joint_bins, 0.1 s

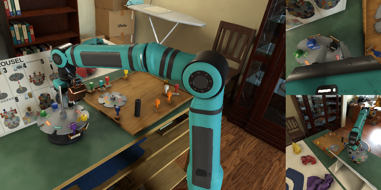R joints -23 5 97 0 77 -157, 655 257 926, 0 0 -100, 1 -100 0, 42. Camera -179 600 1523, 62 -58 -53, -65 -76 7

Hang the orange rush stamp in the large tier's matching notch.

128 128 127 128 129 128 98
